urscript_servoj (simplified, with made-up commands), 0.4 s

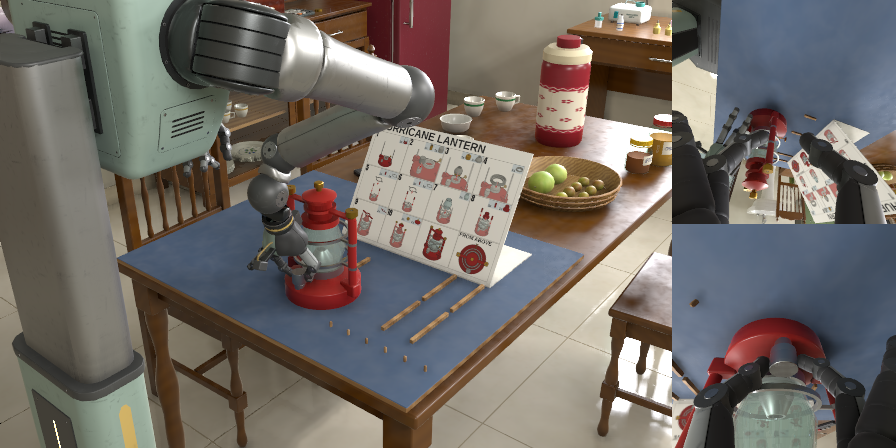R joints 69 8 -122 104 -56 -49 80, 390 5 85, 37 8 -93, -19 98 0, 27, tips 0 -23 145, 23 103 129, 0 21 147, -23 103 129. L joints 102 74 -123 124 -50 0 -24, 428 269 267, 13 -36 -93, 94 34 0, 34, tips 0 26 145, 23 -101 131, 0 -25 146, -23 -101 131. Torso joints 890. Base. Camera -565 -956 863, 67 60 -44, 66 -75 -3
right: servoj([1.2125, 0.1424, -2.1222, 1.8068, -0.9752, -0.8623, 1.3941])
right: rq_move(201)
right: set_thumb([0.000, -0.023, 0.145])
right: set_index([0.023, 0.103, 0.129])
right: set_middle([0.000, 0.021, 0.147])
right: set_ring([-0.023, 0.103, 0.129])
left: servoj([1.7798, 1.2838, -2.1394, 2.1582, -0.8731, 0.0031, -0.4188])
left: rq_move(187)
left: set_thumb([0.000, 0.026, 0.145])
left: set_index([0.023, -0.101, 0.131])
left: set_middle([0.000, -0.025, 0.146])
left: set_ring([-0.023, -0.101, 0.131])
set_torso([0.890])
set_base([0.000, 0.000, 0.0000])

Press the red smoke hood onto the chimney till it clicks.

right: servoj([1.2060, 0.1405, -2.1195, 1.7993, -0.9806, -0.8640, 1.4019])
right: rq_move(237)
right: set_thumb([0.000, 0.002, 0.134])
right: set_index([0.023, 0.093, 0.137])
right: set_middle([0.000, -0.017, 0.126])
right: set_ring([-0.023, 0.093, 0.137])
left: rq_move(189)
left: set_index([0.023, -0.102, 0.129])
left: set_ring([-0.023, -0.104, 0.128])
set_base([0.000, 0.000, -0.0004])
